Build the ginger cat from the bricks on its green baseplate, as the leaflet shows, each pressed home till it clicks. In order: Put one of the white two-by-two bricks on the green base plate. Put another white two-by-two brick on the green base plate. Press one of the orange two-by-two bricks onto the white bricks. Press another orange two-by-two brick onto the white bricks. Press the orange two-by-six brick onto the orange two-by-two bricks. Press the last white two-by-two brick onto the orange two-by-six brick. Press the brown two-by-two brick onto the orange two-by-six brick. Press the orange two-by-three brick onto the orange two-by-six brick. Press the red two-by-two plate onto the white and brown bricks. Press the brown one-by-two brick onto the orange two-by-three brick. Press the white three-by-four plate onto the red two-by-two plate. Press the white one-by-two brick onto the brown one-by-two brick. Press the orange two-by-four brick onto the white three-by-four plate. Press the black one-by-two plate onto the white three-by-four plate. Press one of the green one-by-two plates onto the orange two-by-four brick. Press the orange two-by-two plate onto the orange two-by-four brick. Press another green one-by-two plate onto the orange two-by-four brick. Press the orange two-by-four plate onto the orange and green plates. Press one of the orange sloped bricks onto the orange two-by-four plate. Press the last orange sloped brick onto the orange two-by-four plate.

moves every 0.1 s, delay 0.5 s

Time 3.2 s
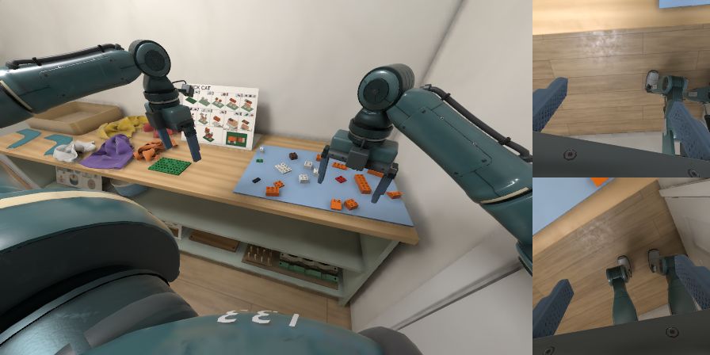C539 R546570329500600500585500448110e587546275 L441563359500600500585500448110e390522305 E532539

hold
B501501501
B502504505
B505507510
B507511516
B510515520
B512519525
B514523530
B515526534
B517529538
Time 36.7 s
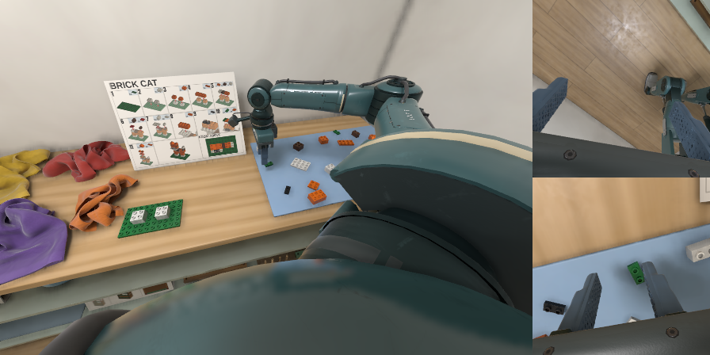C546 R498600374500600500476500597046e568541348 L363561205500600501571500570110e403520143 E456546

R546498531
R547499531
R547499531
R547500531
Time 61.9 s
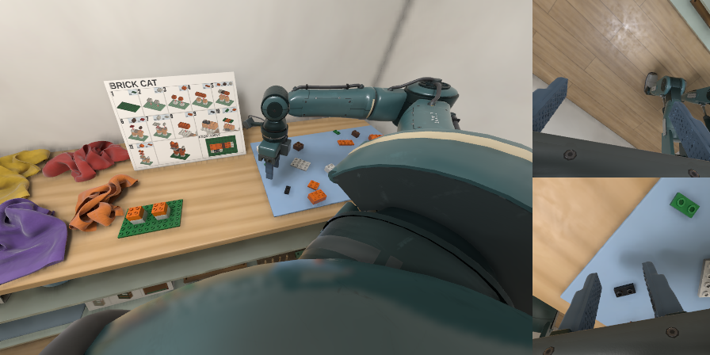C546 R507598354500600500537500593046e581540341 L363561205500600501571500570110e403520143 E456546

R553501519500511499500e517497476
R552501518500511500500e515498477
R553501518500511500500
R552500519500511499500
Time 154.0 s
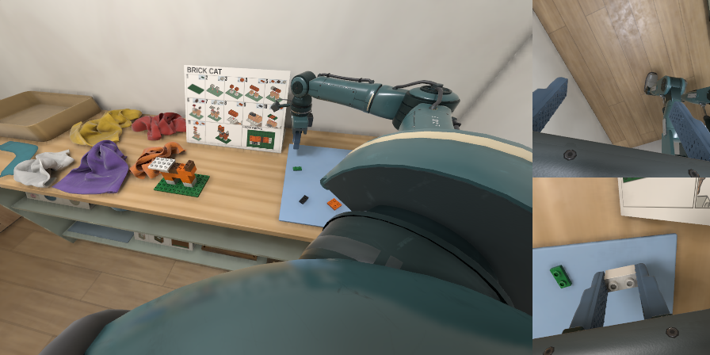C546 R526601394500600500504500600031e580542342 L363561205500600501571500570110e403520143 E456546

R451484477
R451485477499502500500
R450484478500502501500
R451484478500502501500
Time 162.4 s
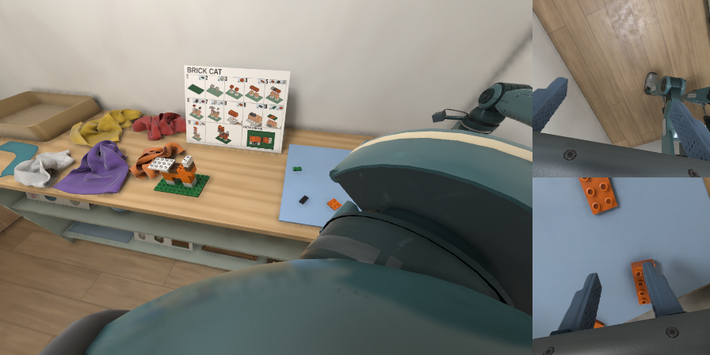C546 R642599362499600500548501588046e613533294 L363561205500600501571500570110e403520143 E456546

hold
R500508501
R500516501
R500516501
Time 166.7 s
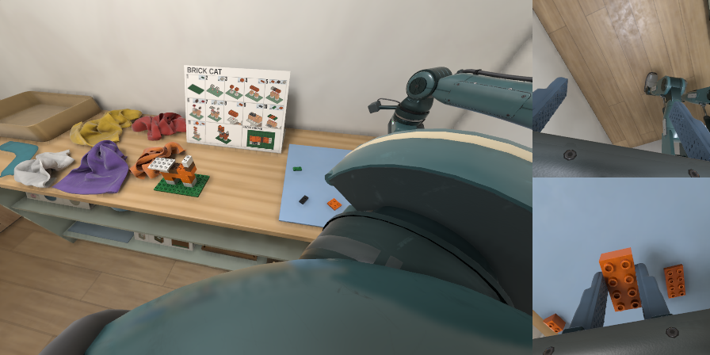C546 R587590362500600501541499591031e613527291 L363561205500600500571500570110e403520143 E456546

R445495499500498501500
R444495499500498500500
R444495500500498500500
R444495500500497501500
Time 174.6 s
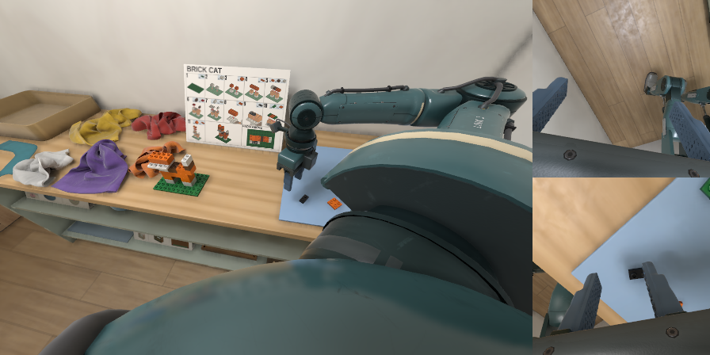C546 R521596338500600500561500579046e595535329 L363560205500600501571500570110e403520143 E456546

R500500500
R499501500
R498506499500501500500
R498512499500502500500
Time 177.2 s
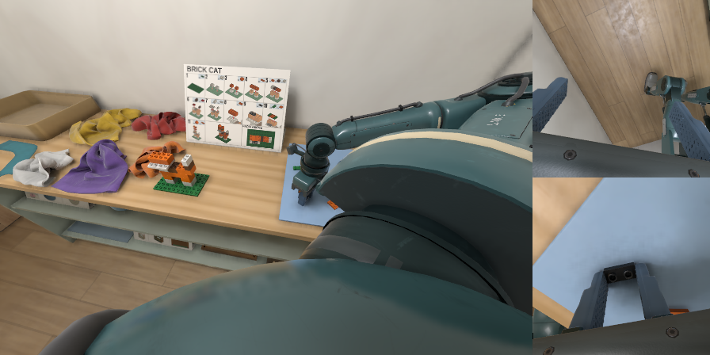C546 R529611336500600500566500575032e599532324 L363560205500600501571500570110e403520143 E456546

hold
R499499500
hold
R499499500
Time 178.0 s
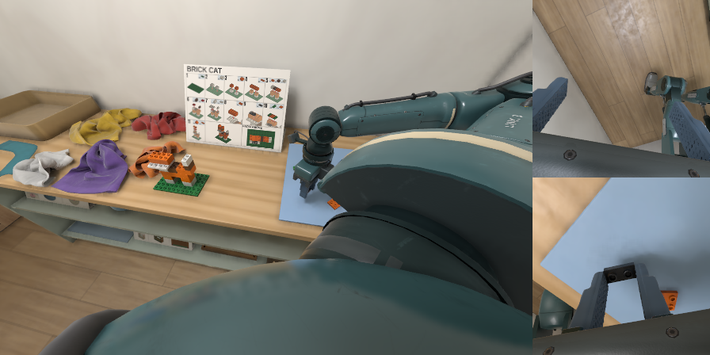C546 R529602336500600500566500575032e601531321 L363560205500600501571500570110e403520143 E456546

R451484507499513500500e456519545
R447485507500514500500e450516543
R446486506501514500500e445511539
R445487506501514500500e442510533
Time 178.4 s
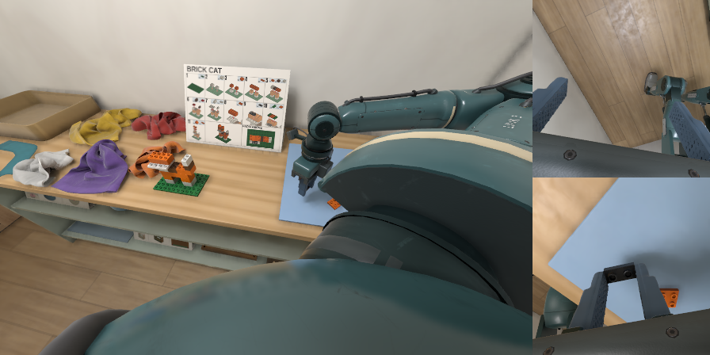C546 R527598337499600500567500574032e600532323 L363560205500600501571500570110e403520143 E456546

R446486507500514501500
R447486506500514501500
R446486506500514501500
R446487506500514500500
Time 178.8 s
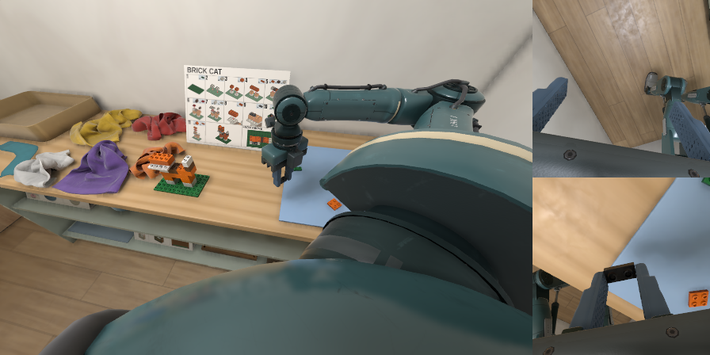C546 R508592339500600499579500561032e583541340 L363561205500600500571500570110e403520143 E456546

R447487507501514500500
R446488507501514501500
R446490507501514501500
R446493507500514501500
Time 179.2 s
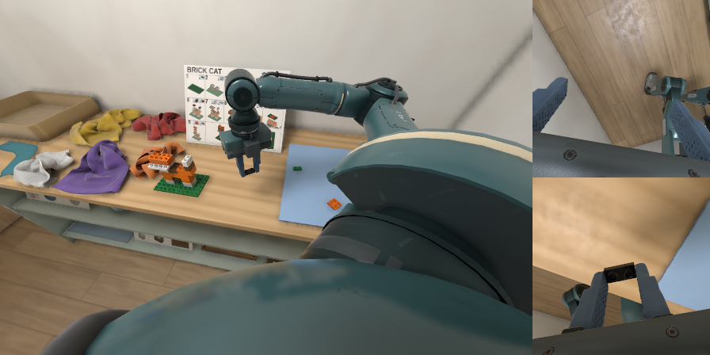C546 R485586341500600500590500543032e558543352 L363561205500600500571500570110e403520143 E456546

R446496507500514501500
R445498507501514501500e448492486
R444499507501514500500e448490481
R446501507501514501500e449490478
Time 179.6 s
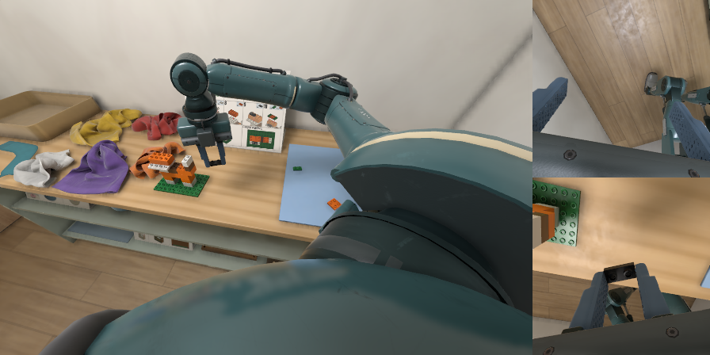C546 R462580344501600500597500523032e534543354 L363561205500600500571500570110e403520143 E456546

R454508507501512501500
R463515506501509501500
R479520504501505501500
R492520503
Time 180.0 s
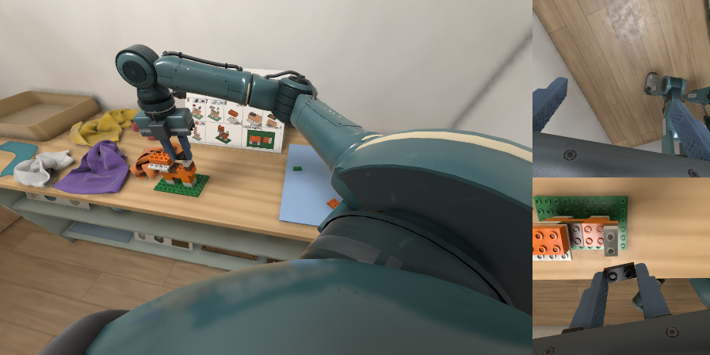C546 R438578346501600499600499502032e511540350 L363561205500600500571500570110e403520143 E456546

R499513502
hold
hold
hold
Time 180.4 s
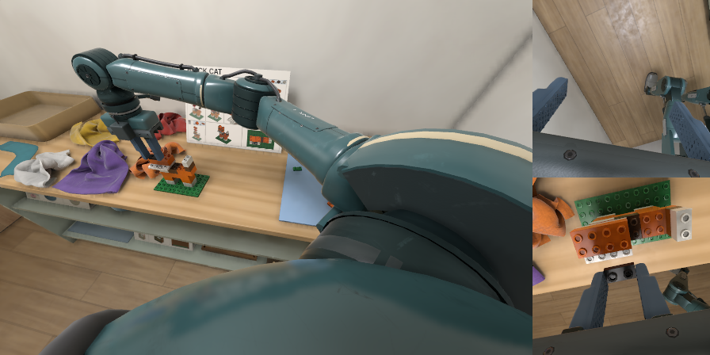C546 R419581348501600499599499485032e492538340 L363561205500600500571500570110e403520143 E456546

R501504503
R502508505
R501508504
R501505502
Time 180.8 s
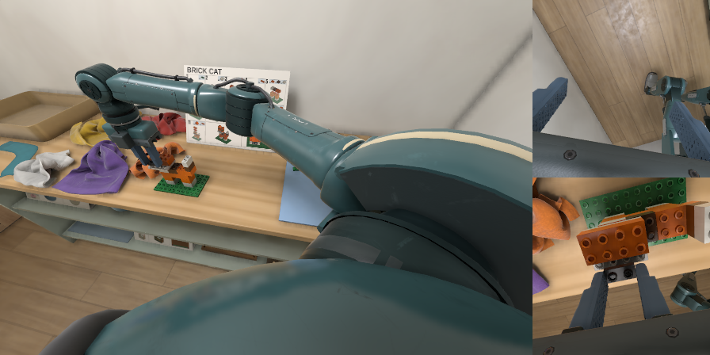C546 R416586348500600500599500483032e490541338 L363561205500600500571500570110e403520143 E456546

R501503502
R501503502
R500504501
R500506501
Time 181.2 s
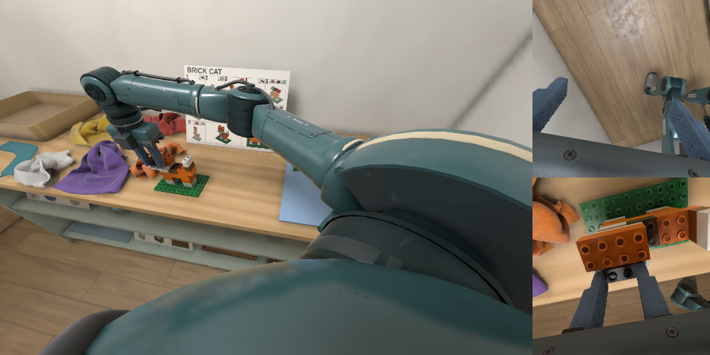C546 R417588350500600500599500483032e490541338 L363561205500600501571500570110e403520143 E456546

R500507501
R500507501
hold
hold
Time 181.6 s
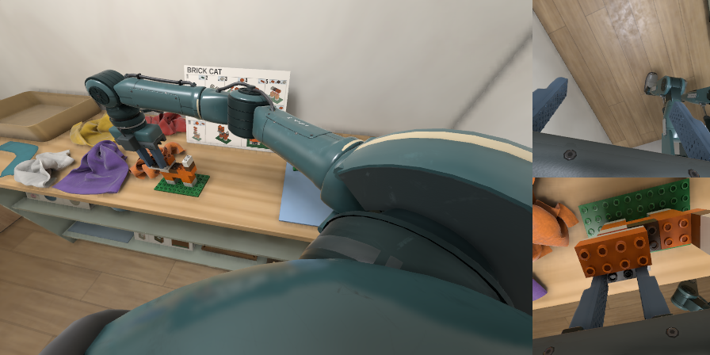C546 R417590350500600500599500483032e491542339 L363561205500600501571500570110e403520143 E456546

R500505501
R500503501
hold
hold
R500503501500500500514
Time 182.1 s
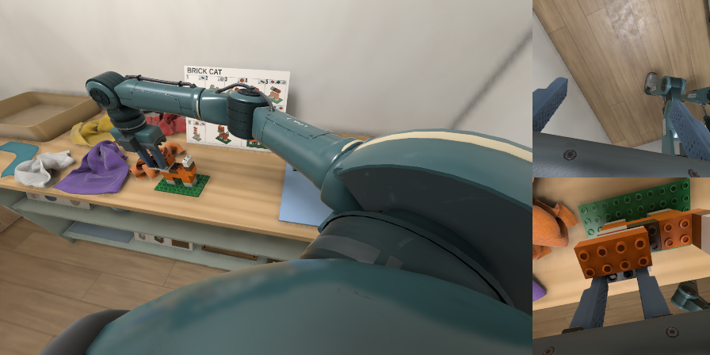C546 R417590351500600500599500483032e490543339 L363561205500600501571500570110e403520143 E456546

R500503501500500500505
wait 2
R500499500
R500492500
R500488500
R500491500
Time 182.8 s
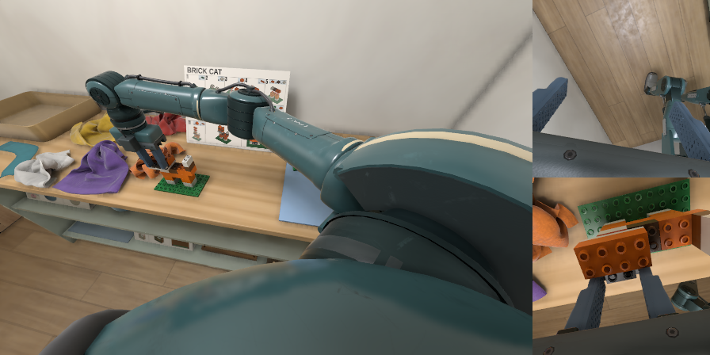C546 R417590351500600500599500483037e490543339 L363561205500600501571500570110e403520143 E456546

R500497500
hold
R500500500500500500472
hold
hold
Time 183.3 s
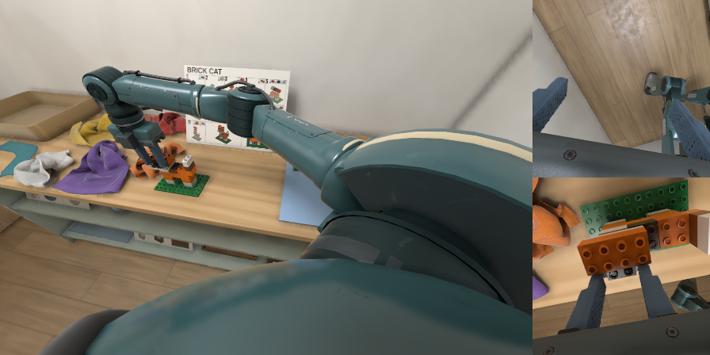C546 R417587351500600500599500483037e490541339 L363561205500600501571500570110e403520143 E456546

hold
hold
hold
hold
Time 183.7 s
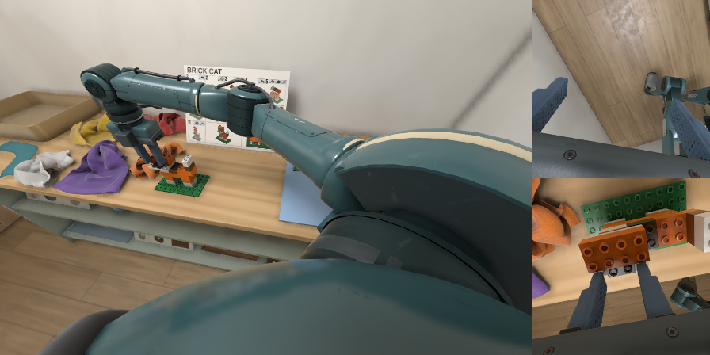C546 R417587351500600500599500483030e490541339 L363561205500600501571500570110e403520143 E456546

R500503500
R500506500
R500508500
R500508500
hold
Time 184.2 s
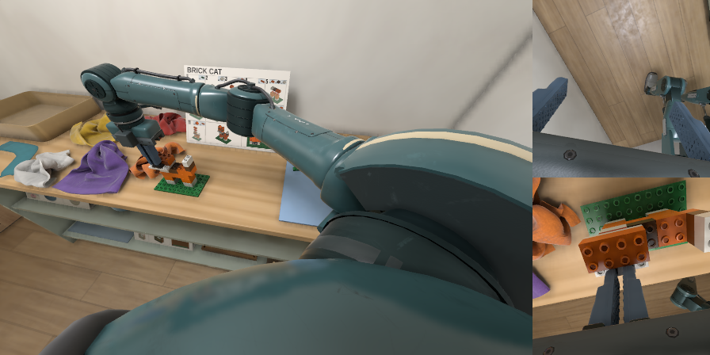C546 R417587351500600500599500483007e490541339 L363561205500600501571500570110e403520143 E456546

hold
R500503500
R500501500
hold
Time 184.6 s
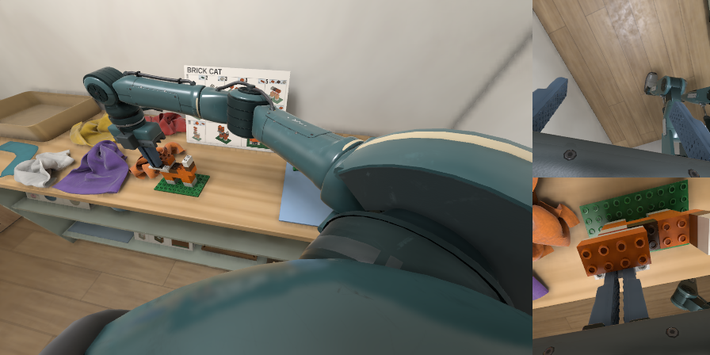C546 R417589351500600500599500483007e490542339 L363561205500600501571500570110e403520143 E456546

hold
R500491500
R502480500500500500539
R514474502e514486511
R529476505500499500500
R543486509500498500500
R551495511499497500500
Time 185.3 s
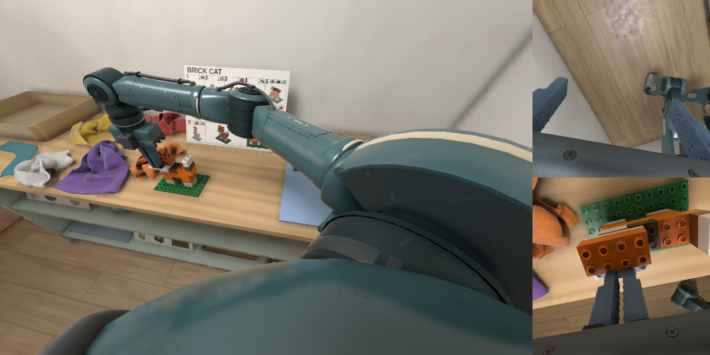C546 R417588351500600500599500483007e490542339 L363561205500600501571500570110e403520143 E456546

R555500511499497500500
R556502510499497499500
R556504510500497499500
R555508510500497499500e556505508
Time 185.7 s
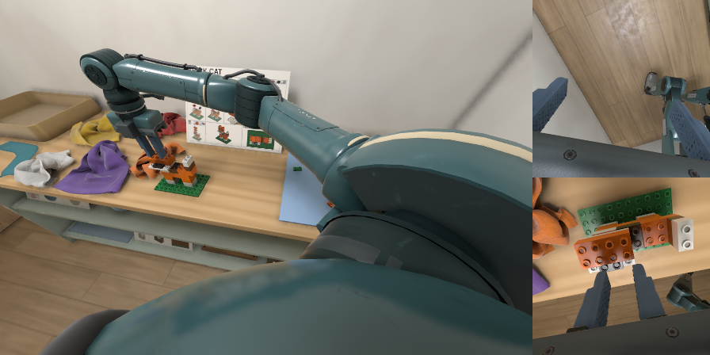C546 R423580352500600500599500484031e496538343 L363561205500600501571500570110e403520143 E456546

R555510511499497500500e557504504
R555513511499497500500e554503500
R555514510500497499500
R554515510500497499500
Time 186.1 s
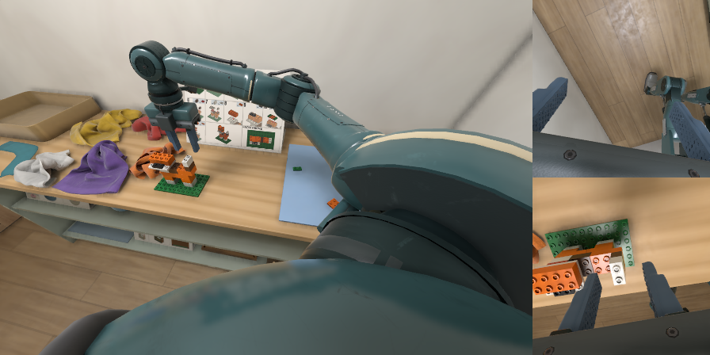C546 R445578356499600500599501488046e518540352 L363561205500600501571500570110e403520143 E456546

R553515510499497499500
R553515510499497500500
R553515510500497500500
R553515510500497500500
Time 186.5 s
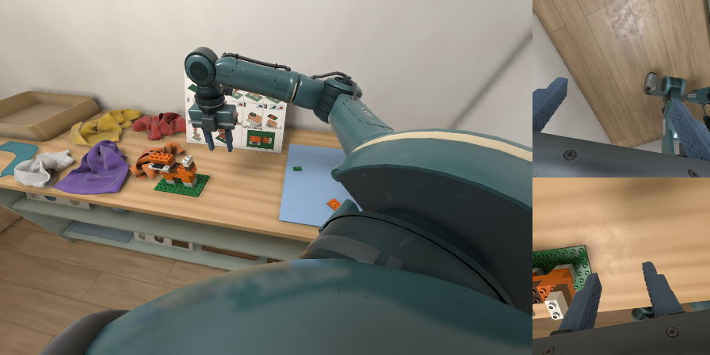C546 R468582361499600500600501492046e542542354 L363561205500600501571500570110e403520143 E456546

R553515510500497499500
R552515510500497499500
R548517509500497500500
R543519508500498500500
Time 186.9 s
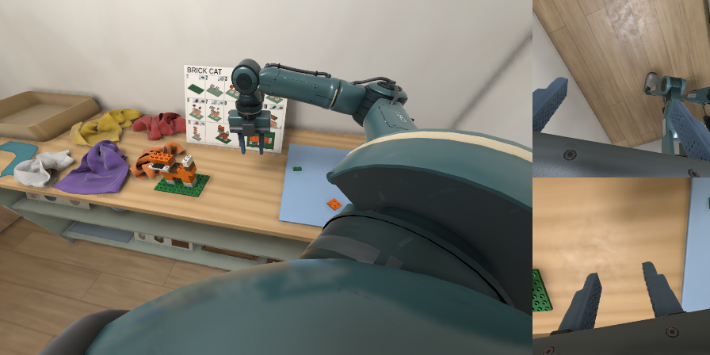C546 R491589365500600500600500497046e564543350 L363561205500600501571500570110e403520143 E456546

R529520505500498500500
R516518503
R506511501
R502504501
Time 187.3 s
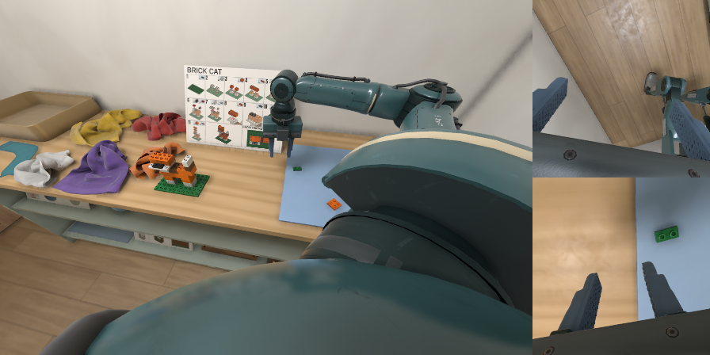C546 R513595370500600500600500502046e582541341 L363561205500600501571500570110e403520143 E456546

hold
R500500500
R500501500
R501507500500499499500
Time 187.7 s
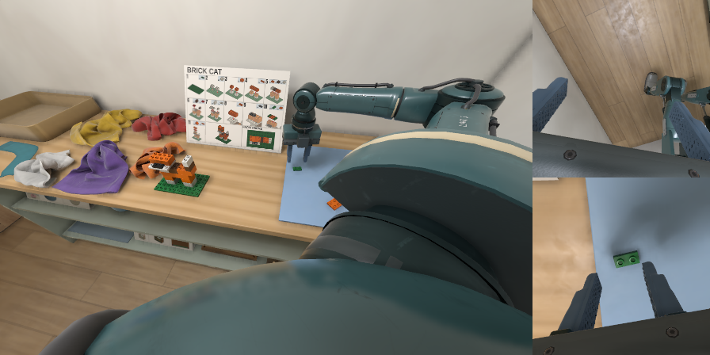C546 R526603372499600500600501505046e590538334 L363561205500600501571500570110e403520143 E456546

R502513499500498499500
R501516499
R500516500
R500513500
R500508500
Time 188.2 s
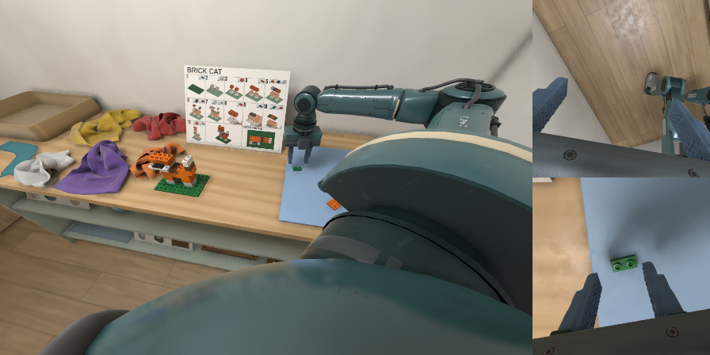C546 R526604373500600500600500504046e590538334 L363561205500600501571500570110e403520143 E456546

R500504500
hold
hold
R500500500500500500460
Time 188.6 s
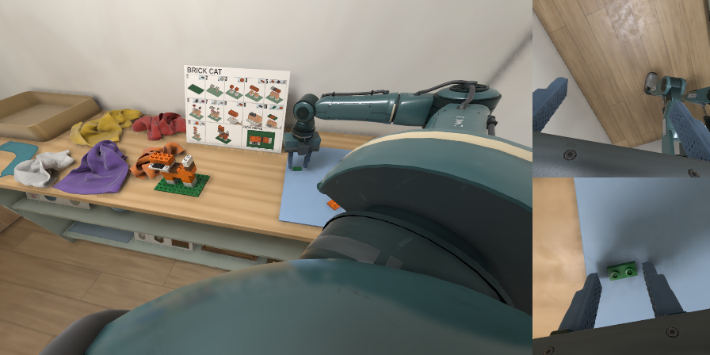C546 R527610372500600500600500506046e589539335 L363561205500600501571500570110e403520143 E456546

R500500500500500500460
R500500500500500500460
R500500500500500500465
hold
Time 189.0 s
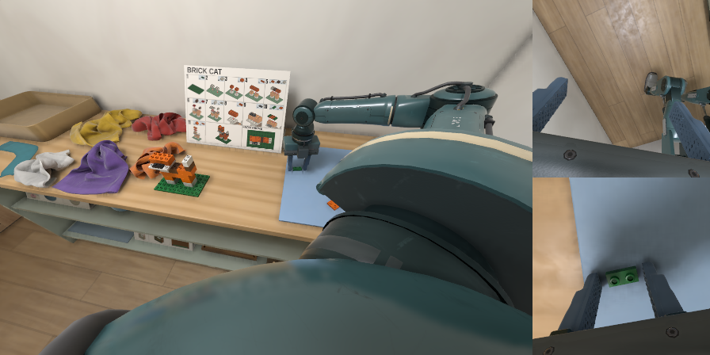C546 R527613372500600500600500506046e589539335 L363561205500600501571500570110e403520143 E456546

hold
hold
hold
R500490500
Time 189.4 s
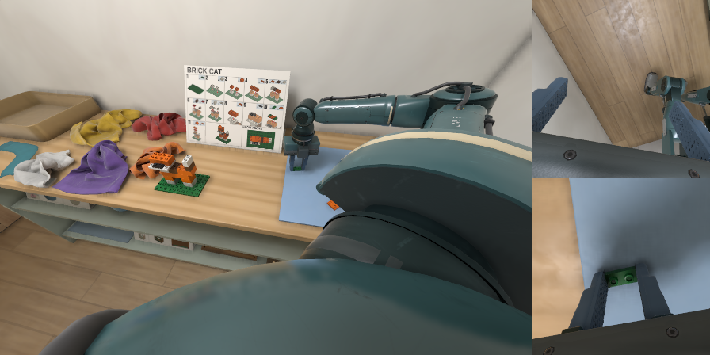C546 R527613372500600500600500506032e589539335 L363561205500600501571500570110e403520143 E456546

R500481500
R500477500
R500479500
R500487500
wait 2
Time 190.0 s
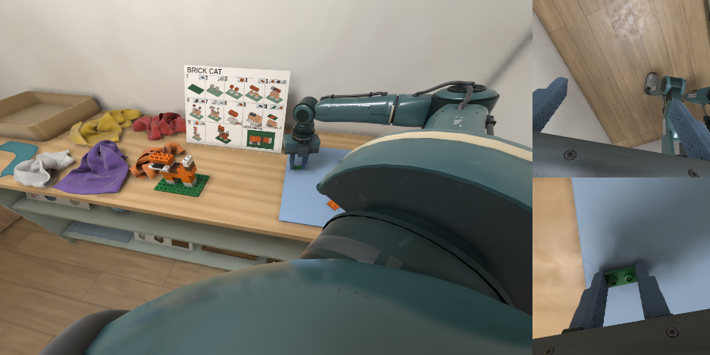C546 R527610372500600500600500506032e589539335 L363561205500600500571500570110e403520143 E456546

hold
R496492500500498500500
R489484499500496501500
R474480497500492501500
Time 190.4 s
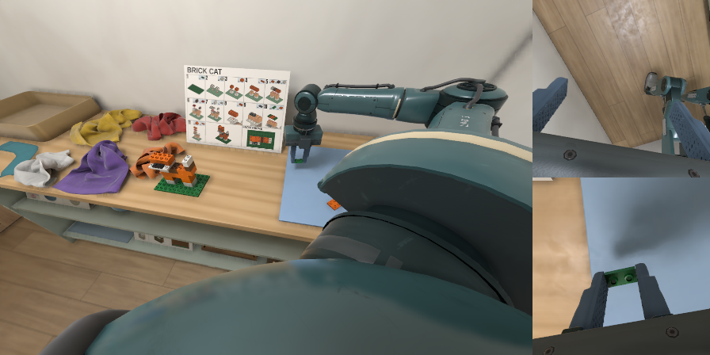C546 R527603372500600500600500506032e590538334 L363561205500600501571500570110e403520143 E456546

R460481495500487500500
R451483495500484499500e467509526
R448485494500483500500
R447485494500482500500
R448487494500482500500
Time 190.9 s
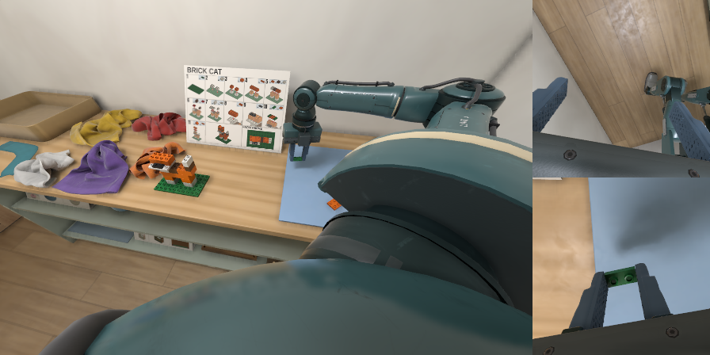C546 R525600372500600500600500509032e589538335 L363561205500600501571500570110e403520143 E456546

R447486494500482500500
R447486494500483500500
R447486494500483500500
R447486494500482501500e450495509
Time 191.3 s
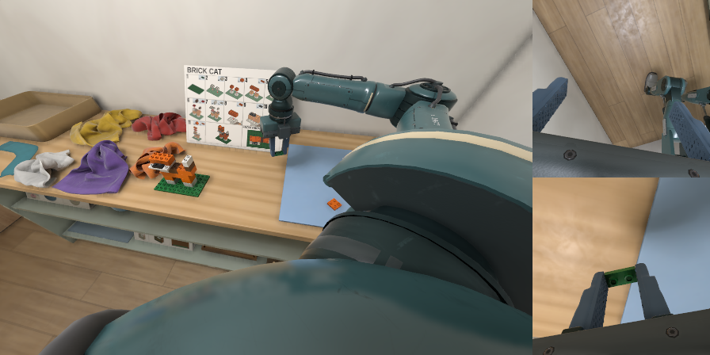C546 R506592370500600500595500530032e576542344 L363561205500600500571500570110e403520143 E456546

R447486494500482501500
R449487494500483500500
R448489494501483500500
R447491494501482501500
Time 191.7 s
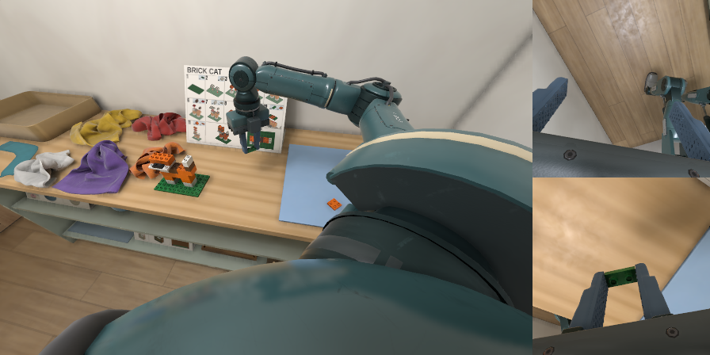C546 R484587367501600500584500554032e556544352 L363561205500600500571500570110e403520143 E456546

R446494494500482501500
R446496494500482500500
R446499494501482500500
R446500494501482501500
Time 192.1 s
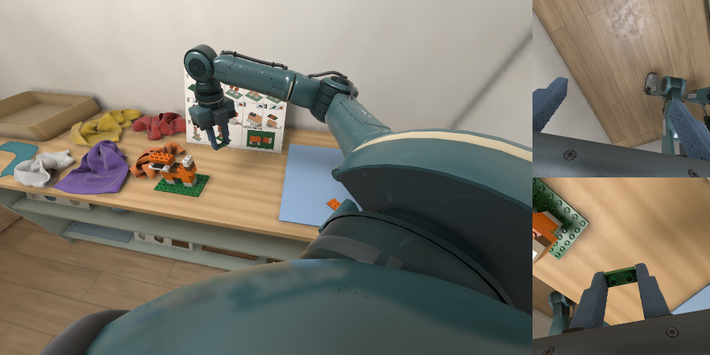C546 R461581364500600499567500574032e534542354 L363561205500600500571500570110e403520143 E456546

R449503495501483501500
R455505496501485501500
R469511497501489500500
R485516499501495500500
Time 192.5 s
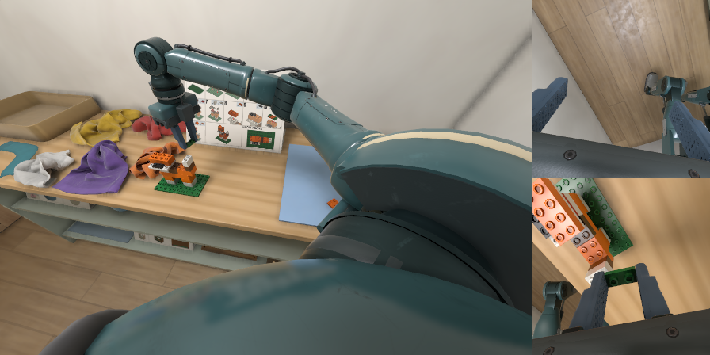C546 R439578361501600499546501589032e511539350 L363561205500600500571500570110e403520143 E456546

R495513501500498501500
hold
hold
hold
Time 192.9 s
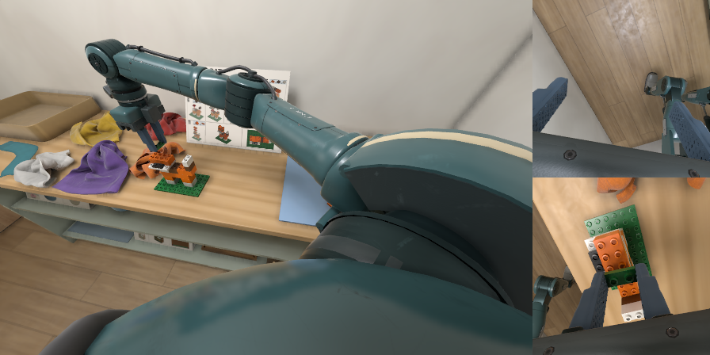C546 R417578358500600499522501598032e488535337 L363561205500600500571500570110e403520143 E456546

R499502500500501500500
R497504500
R497505500
R498504500
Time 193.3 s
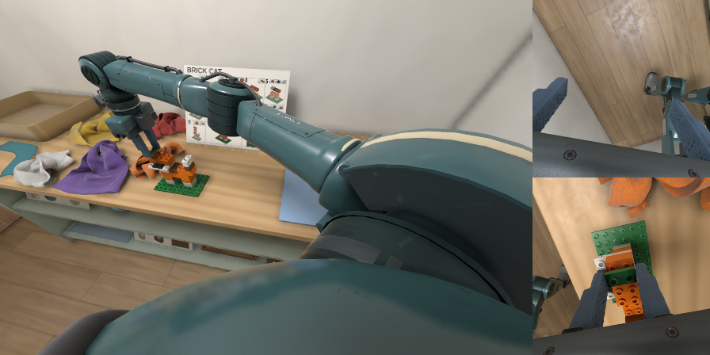C546 R413583358500600500517500599032e483537332 L363561205500600500571500570110e403520143 E456546

R499503501
R498503501
R499505501
R499506500
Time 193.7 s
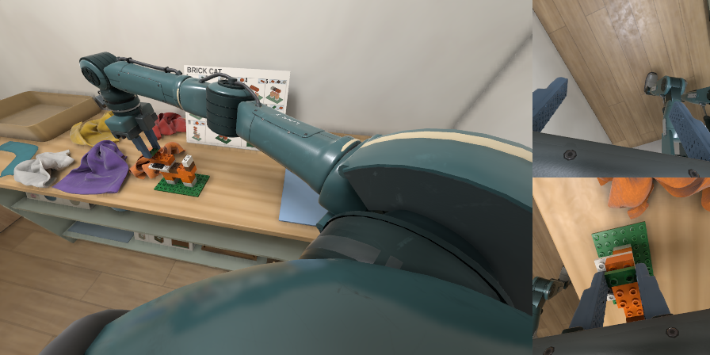C546 R413584358500600500518500598032e483537332 L363561205500600501571500570110e403520143 E456546

R500507500
R500507500
hold
hold
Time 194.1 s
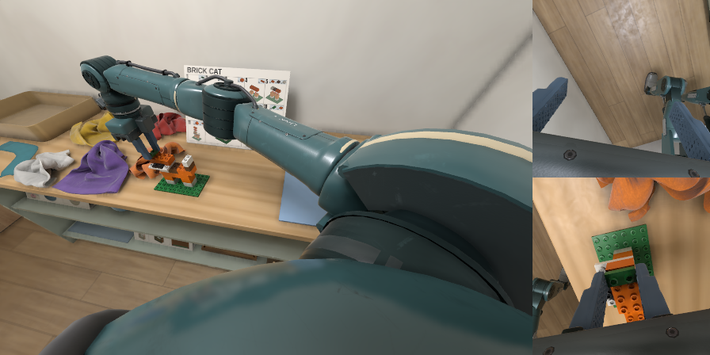C546 R412585358500600500518500598032e481537330 L363561205500600501571500570110e403520143 E456546

R500504500
R500502500
hold
R500501500
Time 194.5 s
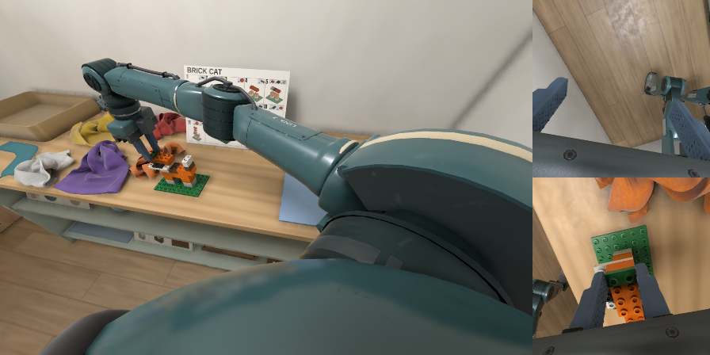C546 R412586359500600500518500598032e481538331 L363561205500600501571500570110e403521143 E456546

hold
hold
R500501500500500500514
R500501500500500500509
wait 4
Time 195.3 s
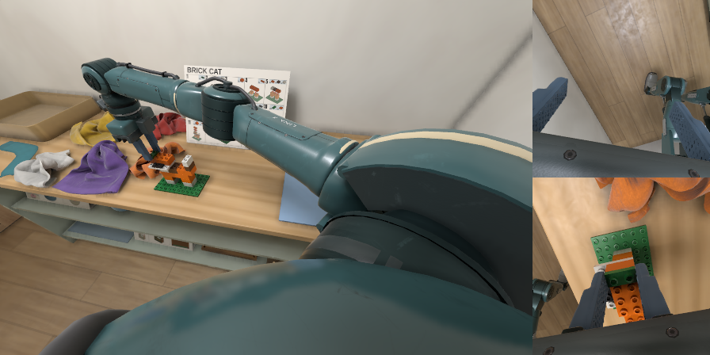C546 R412586358500600500518500598032e481538330 L363561205500600501571500570110e403521143 E456546

R500490499
R503481499500501500505
R514480497500502500500e520492519
R526488496500504500500e535499531
R534492495499506500500e542504532
R543496491499507500500e549508532
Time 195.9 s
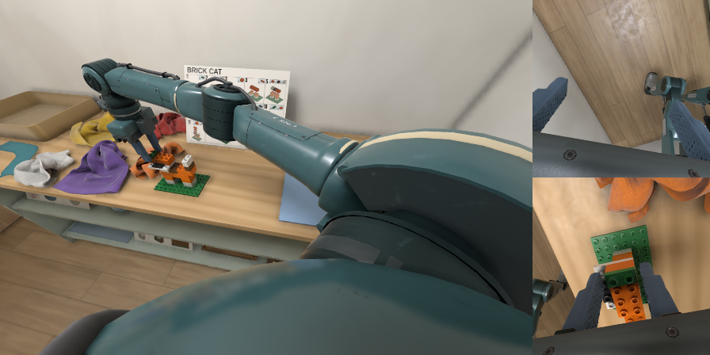C546 R412586358500600500518500598041e481538330 L363561205500600501571500570110e403520143 E456546

R552499489500508500500
R557501489499509500500
R557502489499510499500
R556505489499510499500
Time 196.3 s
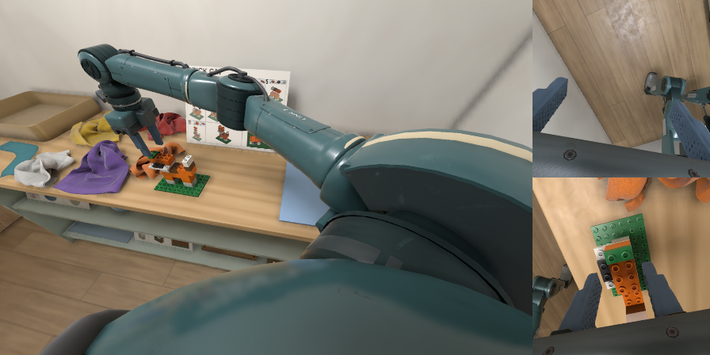C546 R417579357500600501521499598046e489536338 L363561205500600501571500570110e403521143 E456546

R555507489499509499500
R556509489499509499500e557504505
R556510489499509500500
R556511489499509500500
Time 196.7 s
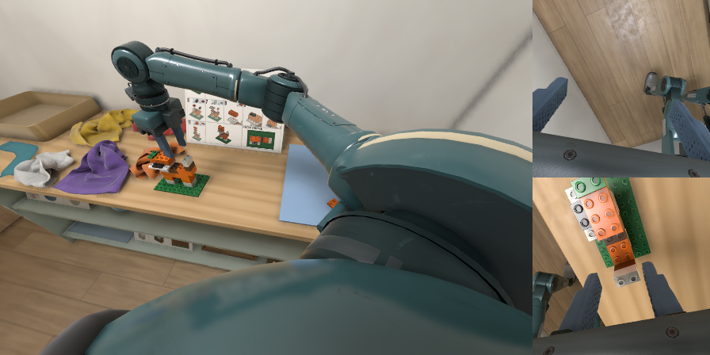C546 R438578354499600501532500595046e511539350 L363561205500600501571500570110e403521143 E456546

R555511489499509499500
R555512490499509499500
R556512490500509499500
R556511489500509500500
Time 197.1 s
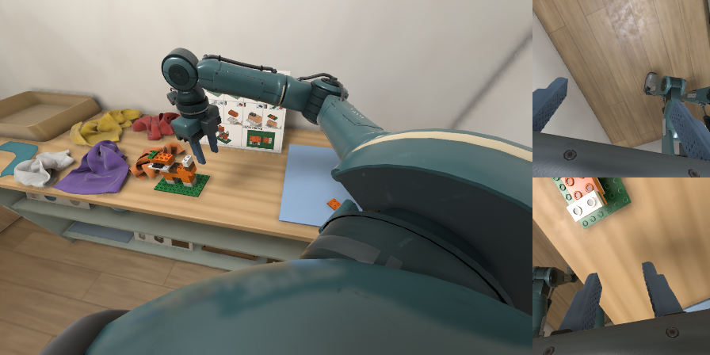C546 R461581349500600500544500590046e534543354 L363561205500600501571500570110e403521143 E456546

R556511489499509500500
R555511489499509499500
R555511489500509499500
R555511489500509500500
